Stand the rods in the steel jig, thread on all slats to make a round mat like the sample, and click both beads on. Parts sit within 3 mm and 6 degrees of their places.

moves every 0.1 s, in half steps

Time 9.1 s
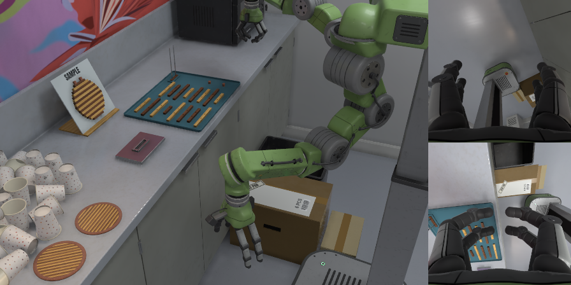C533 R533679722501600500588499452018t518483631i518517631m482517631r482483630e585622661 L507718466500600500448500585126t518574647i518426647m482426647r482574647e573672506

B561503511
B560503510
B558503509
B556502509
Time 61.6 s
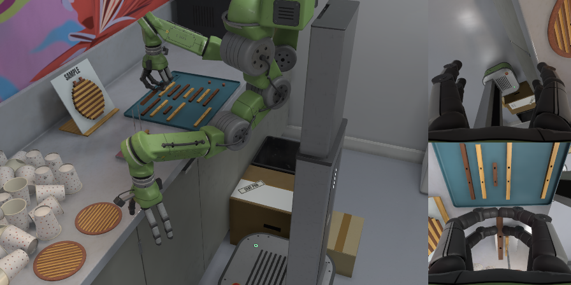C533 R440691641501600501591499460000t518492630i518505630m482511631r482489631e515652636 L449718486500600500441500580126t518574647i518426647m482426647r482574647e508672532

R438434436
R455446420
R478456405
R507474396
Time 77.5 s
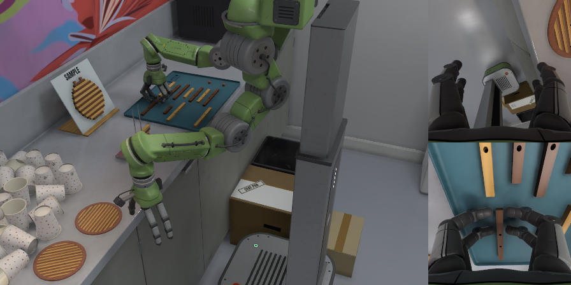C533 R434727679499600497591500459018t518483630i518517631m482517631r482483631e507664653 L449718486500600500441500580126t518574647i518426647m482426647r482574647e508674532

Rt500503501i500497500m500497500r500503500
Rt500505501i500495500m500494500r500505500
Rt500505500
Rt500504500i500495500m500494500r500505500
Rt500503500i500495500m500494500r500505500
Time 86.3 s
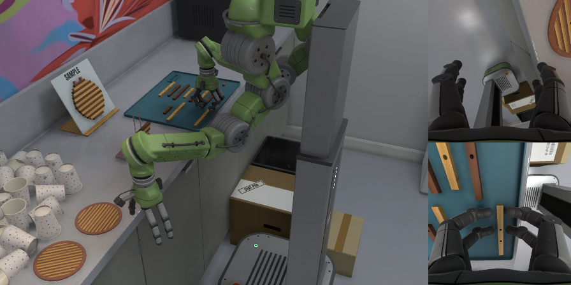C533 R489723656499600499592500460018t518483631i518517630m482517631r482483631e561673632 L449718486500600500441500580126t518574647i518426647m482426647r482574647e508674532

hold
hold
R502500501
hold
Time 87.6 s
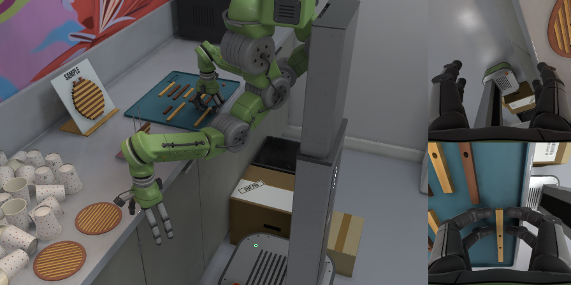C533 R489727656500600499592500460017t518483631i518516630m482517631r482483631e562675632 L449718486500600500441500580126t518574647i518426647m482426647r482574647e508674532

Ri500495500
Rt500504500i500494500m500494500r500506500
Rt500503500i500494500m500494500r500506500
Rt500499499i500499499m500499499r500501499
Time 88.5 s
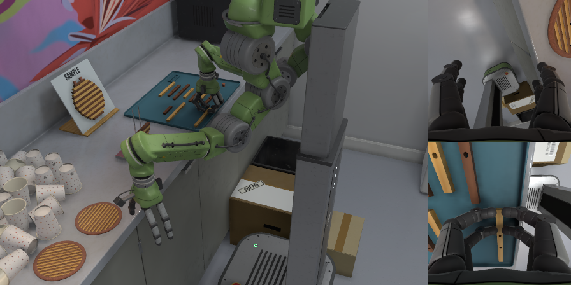C533 R489727656500600499592500460006t518488630i518511631m482511631r482488631e562675632 L449718486500600500441500580126t518574647i518426647m482426647r482574647e508674532

Rt500504497i500492495r500509494
R502496501t500505497i500491495m500490494r500510494
R498476499r500511494
R491452495t500506496i500490494m500489493r500512493
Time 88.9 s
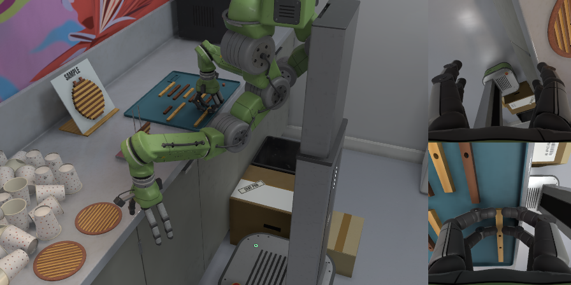C533 R489725656500600499592500460006t518488630i518511630m482511631r482488631e561674632 L449718486500600500441500580126t518574647i518426647m482426647r482574647e508674532

R466436487i500489494m500488493r500513493
R442434476t500507496i500488493m500487492r500514492
R423434469
R418438466t500508495i500487492m500486491r500515491e416476513
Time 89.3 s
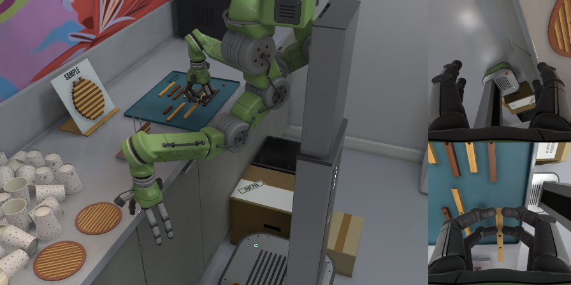C533 R478712651500600500592500460006t518488630i518511630m482511631r482488631e551669635 L449718486500600500441500580126t518574647i518426647m482426647r482574647e508674532

R414440465i500486491m500485490r500516490
R416440465
R418438466t500509494i500484490m500484490r500517489
R418438466t500510493m500483489r500518488
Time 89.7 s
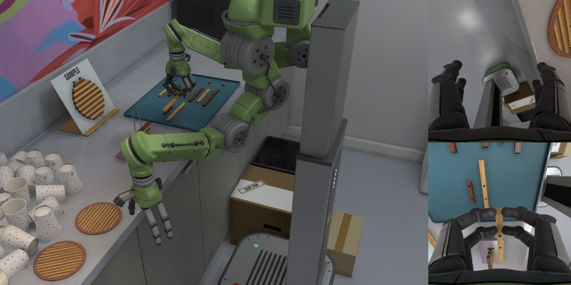C533 R460700644500600500592499460006t518488630i518511630m482511631r482488631e533661636 L449718486500600500441500580126t518574647i518426647m482426647r482574647e508674532

R418440466i500483489m500482488r500519488
R418440466
R419440462
R425444453
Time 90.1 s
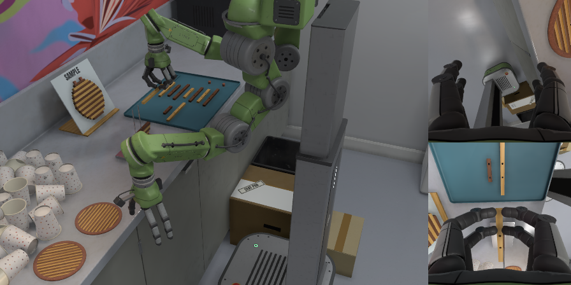C533 R443688637501600500592499460006t518488630i518511630m482511631r482488631e515650634 L449718486500600500441500580126t518574647i518426647m482426647r482574647e508674532

R445454434
R467466415
R495480401
R517492399
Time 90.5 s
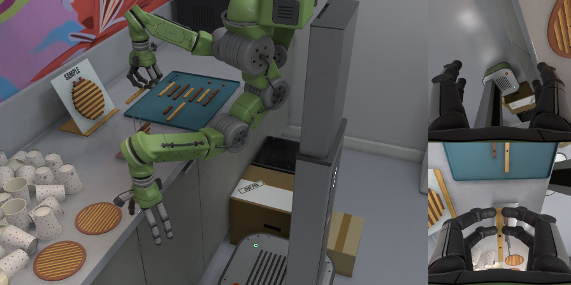C533 R434681620500600500592500460006t518488630i518511630m482511631r482488631e507644627 L449718486500600500441500580126t518574647i518426647m482426647r482574647e508674532

R524500417
R520502441
R510500470
R505500491
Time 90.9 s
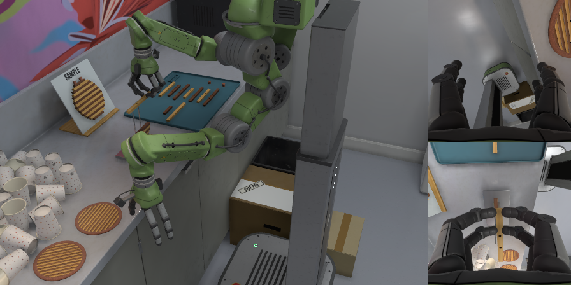C533 R438681606500600500592500460006t518488630i518511630m482511631r482488631e509646622 L449718486500600500441500580126t518574647i518426647m482426647r482574647e508674532

hold
hold
R490500497
R479502492500502500500e475494493
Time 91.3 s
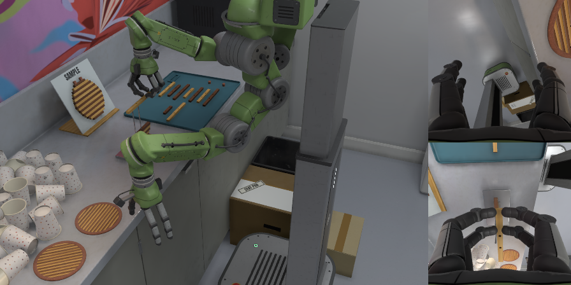C533 R437681606500600500592500460006t518488630i518511630m482511631r482488631e508646621 L449718486500600500441500580126t518574647i518426647m482426647r482574647e508674532

R479504492e479492494
R490508497e490498497
R500512500e498504499
R504512501e500506500
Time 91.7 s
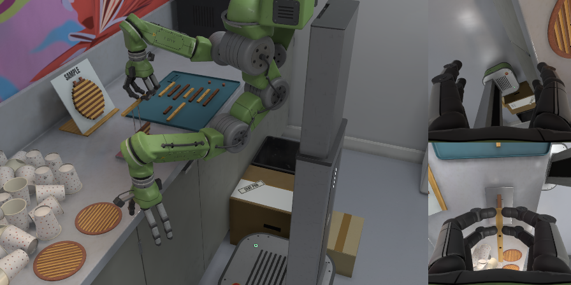C533 R433683605500600500591500459006t518488630i518511630m482511631r482488631e505645621 L449718486500600500441500580126t518574647i518426647m482426647r482574647e508674532

R504512501e500504500
R504510501e500502500
R504506501e500502500
Re498500499
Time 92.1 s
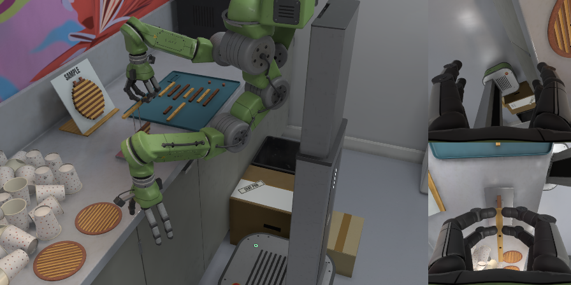C533 R434685605500600500591500459006t518488630i518511630m482511631r482488631e506646621 L449718486500600500441500580126t518574647i518426647m482426647r482574647e508674532

hold
hold
R503518503
R504542501
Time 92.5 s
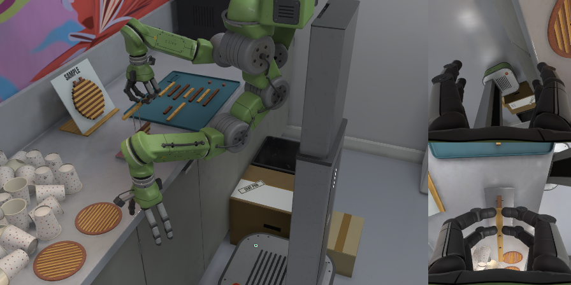C533 R434688605500600500591500459006t518488630i518511630m482511631r482488631e506646621 L449718486500600500441500580126t518574647i518426647m482426647r482574647e508674532

R504566501
R502576501
R501576502
R504566501
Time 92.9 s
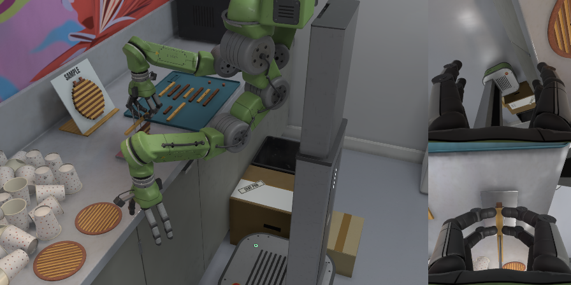C533 R433703605500600500591500459006t518488630i518511630m482511631r482488631e507656621 L449718486500600500441500580126t518574647i518426647m482426647r482574647e508674532

R504546501
R504530501t500508495i500487492m500486492r500515491
Rt500503499i500495498m500495498r500505498
Rt500499500i500501500m500501500r500499500
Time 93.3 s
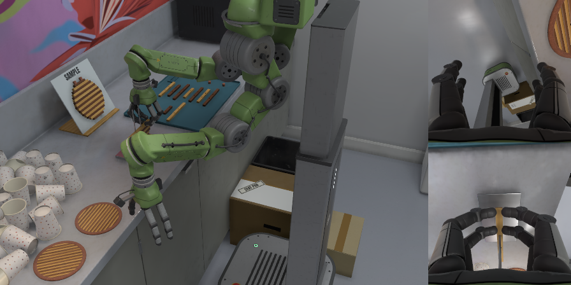C533 R434708605500600500591500459006t518488630i518511630m482511631r482488631e508661621 L449718486500600500441500580126t518574647i518426647m482426647r482574647e508674532

R504498501t500498500
Rt500497500i500503500m500503500r500498500
Rt500496500i500505500m500505500r500495500
Ri500505500m500505500
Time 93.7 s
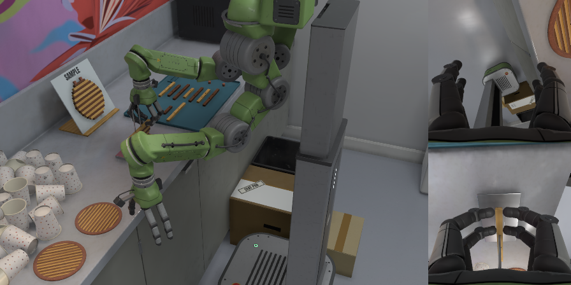C533 R434708605500600500591500459013t518485630i518514630m482514631r482485631e508661621 L449718486500600500441500580126t518574647i518426647m482426647r482574647e508674532

Rt500498500
hold
hold
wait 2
R512490524
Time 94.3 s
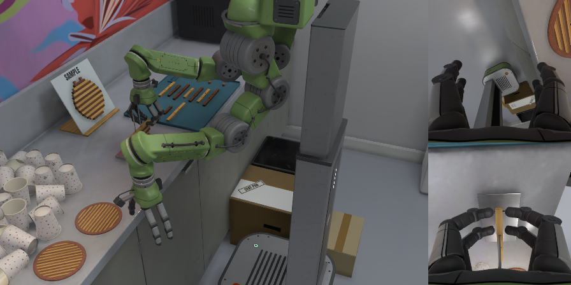C533 R434708605500600500591500459017t518484630i518516630m482517631r482483631e508661621 L449718486500600500441500580126t518574647i518426647m482426647r482574647e508674532

R525482548
R541484571
R555494583
R565506592
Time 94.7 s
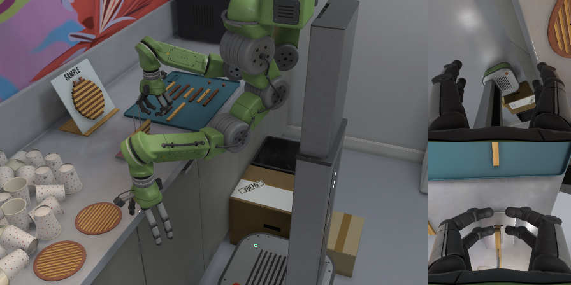C533 R442706620499600499591500459017t518484630i518516630m482517631r482483631e516662627 L449718486500600500441500580126t518574647i518426647m482426647r482574647e508674532

R567512592
R567514592
R565514592
R567514592
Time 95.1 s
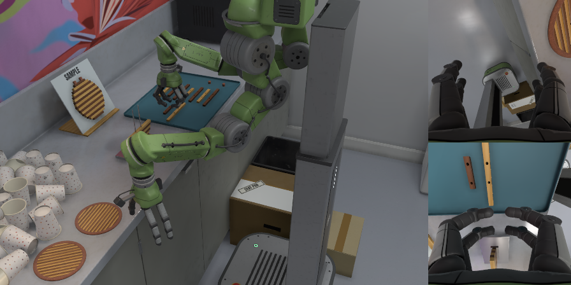C533 R456709639499600499591500459017t518484630i518516630m482517631r482483631e529666634 L449718486500600500441500580126t518574647i518426647m482426647r482574647e508674532

R567516592
R567516592
R567514592
R567514592502498499500
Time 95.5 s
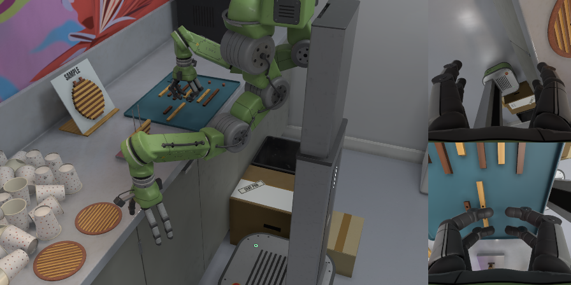C533 R469712657499600499591500459017t518484630i518516630m482517631r482483631e540668637 L449718486500600500441500580126t518574647i518426647m482426647r482574647e508674532

R567514592
R567514590
R567514592
R567514592502500499500
